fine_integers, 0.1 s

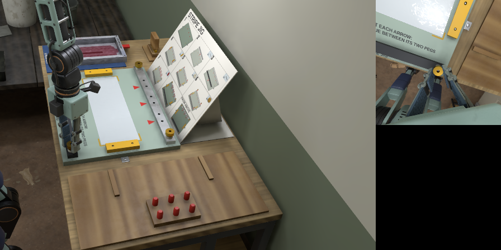R 318 -47 63, 0 -1 -100, 58 -81 1, 26. Base. Camera 241 -1023 943, 32 71 -63, 94 -32 12
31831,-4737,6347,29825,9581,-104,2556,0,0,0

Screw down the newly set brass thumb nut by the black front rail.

31595,-4684,6261,31302,1666,-135,0,-2,-2,-1
